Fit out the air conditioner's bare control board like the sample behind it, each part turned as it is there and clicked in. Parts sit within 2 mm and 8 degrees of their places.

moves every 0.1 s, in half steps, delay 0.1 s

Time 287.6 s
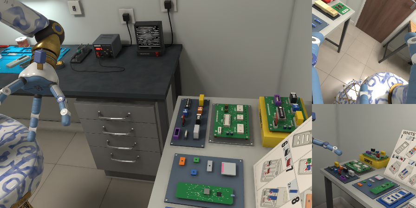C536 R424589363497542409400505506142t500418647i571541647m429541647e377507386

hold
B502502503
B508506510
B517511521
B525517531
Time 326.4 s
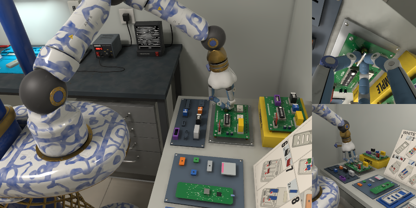C536 R547649442520598495595480477005t500486646i505505646m492505645e466545451

Rt500498500i502501500m498501500
Rt500497500i502501500m498501500
Ri503501500m497501500
Rt500499500m498501500
R500498500t500502500
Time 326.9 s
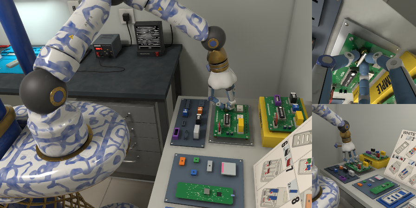C536 R547649442520598495595480477011t500482646i508506646m489507645e466545451

R500492500
R500488500t500501500i502501500m499500500
R499492499i505502500m498501501
hold
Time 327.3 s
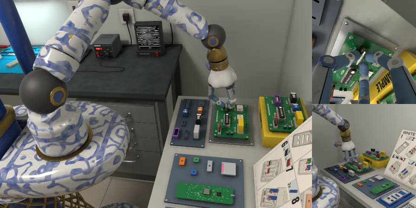C536 R547648442520598495595479477012t500484646i510507646m488507645e466545451

hold
Rt500499500m499501500
R500498500m499501500
R499490501504498510500
R496484501506498522500i501500501m499500501
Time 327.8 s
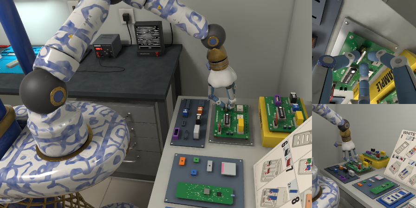C536 R547648442520598495595480477017t500483646i514509646m486508646e466544451

R493488501507500526500
R490496501506500524500
R492502500503500516500
R497506500
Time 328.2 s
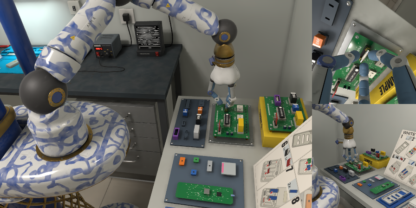C536 R545645442503600499597497477018t500483646i515509647m485509647e471545447

R499510501
R500514500e504512507
R500518500i501500500
R500520500
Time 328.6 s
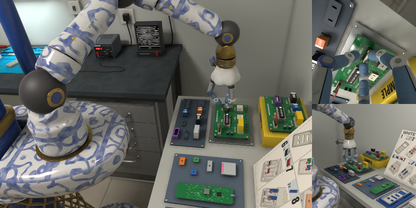C536 R545647442501600500597499477016t500483646i514508646m487507646e473547447

R499518499m497502502
Rm496503502
Ri502502502m496504503
Ri502503502m495504503
hold
R499506501i503503503m494505504
R497496500t500496500i506505503m490507504
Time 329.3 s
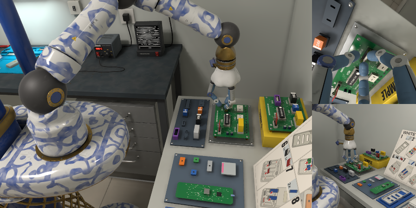C536 R545648442501600500597499477015t500483646i514507645m488507645e473547447

R493480495t500495500i509506502m488508503
R485468489m489507502
R459462475i502500499m498501499
R430464458i499498499m503497498
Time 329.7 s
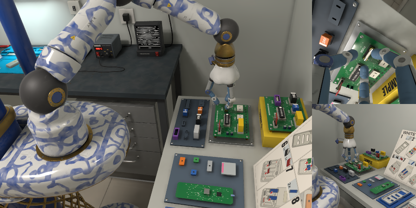C536 R543644441501600500597499477032t500479646i521513648m477514648e471544446

R412474447i498498499e443436484
R407488444m503498499e443442481
R403500442m502499500e449448476
R403510442
